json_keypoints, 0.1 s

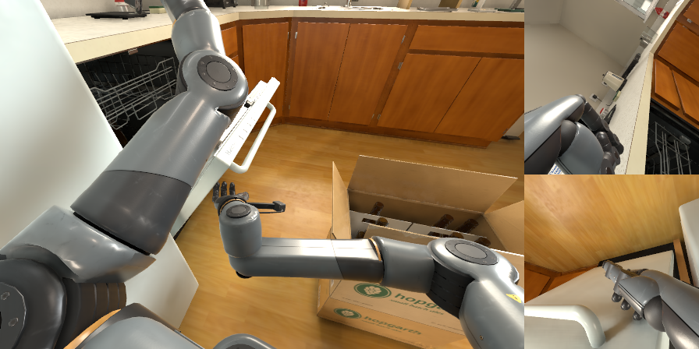R 466 282 623, 80 56 23, 4 33 -94, 0, tips 67 95 79, 27 81 105, 6 85 111, -16 77 105. L 618 617 969, 25 53 -81, -76 -41 -51, 0, tips 24 -42 81, 23 -46 123, 6 -44 75, -13 -40 67. Base. Head 24 42. Camera 127 34 995, 68 30 -67, 41 -91 0
{"right": {"points": [370.6, 214.8, 595.5, 465.9, 278.6, 632.2, 466.6, 285.2, 613.4], "thumb": [67.0, 95.4, 79.5], "index": [27.2, 81.2, 105.0], "middle": [5.6, 84.7, 110.5], "ring": [-15.7, 77.4, 104.6]}, "left": {"points": [587.3, 553.6, 1066.4, 610.3, 612.9, 964.1, 625.5, 621.2, 974.3], "thumb": [24.5, -42.3, 81.1], "index": [23.4, -46.1, 123.4], "middle": [5.6, -43.7, 75.3], "ring": [-13.1, -40.3, 66.8]}, "base": [0.0, 0.0, 0.000], "head": [0.420, 0.732]}

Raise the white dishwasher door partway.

{"right": {"points": [369.9, 255.0, 623.4, 461.4, 320.5, 666.4, 462.2, 328.5, 648.0], "index": [27.0, 81.0, 105.0], "middle": [5.6, 84.6, 110.5], "ring": [-15.6, 78.8, 106.3]}, "left": {"points": [587.1, 554.1, 1066.3, 610.1, 613.4, 964.0, 625.3, 621.6, 974.1], "thumb": [24.6, -43.6, 80.4], "index": [23.5, -48.0, 123.8], "middle": [5.6, -43.8, 75.9], "ring": [-13.0, -40.3, 67.0]}, "head": [0.417, 0.735]}
